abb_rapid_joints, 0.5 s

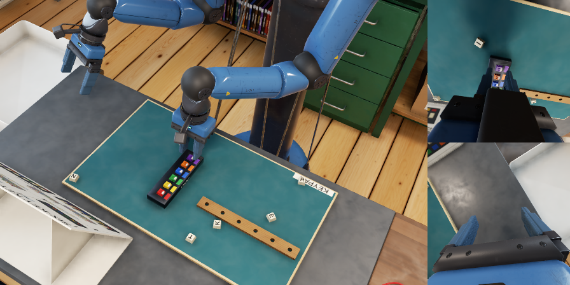R joints 30 -7 120 3 -85 170, 435 -407 95, 43 -18 -89, -34 -94 3, 94. L joints -33 13 96 0 -106 -147, 452 -21 68, 4 -3 -100, -1 100 -3, 30. Torso joints 725. Base. Camera 1120 386 1015, -58 -30 -76, -52 85 6
T_ROB_R: MoveAbsJ [30.2,-7.1,119.9,3.4,-85.3,170.0], vmax, fine, tool0;
T_ROB_R: g_MoveTo 94.0;
T_ROB_L: MoveAbsJ [-32.5,12.7,96.2,-0.1,-105.8,-147.0], vmax, fine, tool0;
T_ROB_L: g_MoveTo 29.7;
Set_torso [725.1];
Set_base [0.0,0.0,0.0];

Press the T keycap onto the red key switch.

T_ROB_R: MoveAbsJ [30.2,-6.9,119.6,3.4,-85.3,170.0], vmax, fine, tool0;
T_ROB_L: MoveAbsJ [-24.8,2.2,109.8,0.0,-82.7,-125.2], vmax, fine, tool0;
Set_base [0.0,-0.1,0.0];
